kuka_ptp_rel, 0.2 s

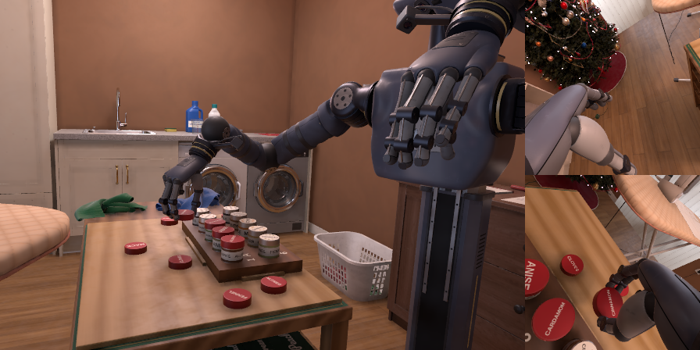R joints 17 56 -10 112 51 -73 17, 523 -357 99, 1 0 -100, 99 14 1, 41, tips 15 18 124, 24 74 125, 6 75 125, -10 41 57, -22 41 52. L joints 87 53 -62 112 66 -93 53, 545 225 301, 0 0 -100, -100 0 0, 96, tips 15 12 123, 21 -106 124, 4 -106 125, -13 -107 122, -28 -104 102. Torso joints 632. Base. Camera 956 428 334, -64 -75 -16, -76 65 4

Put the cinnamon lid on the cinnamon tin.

R: PTP_REL {A1 -11.52, A2 5.26, A3 8.36, A4 6.79, A5 2.71, A6 2.45, A7 2.64}
R: GRIP(26.0)
L: PTP_REL {A1 -0.04, A2 -0.02, A3 -0.03, A4 -0.14, A5 -0.02, A6 0.08, A7 -0.09}
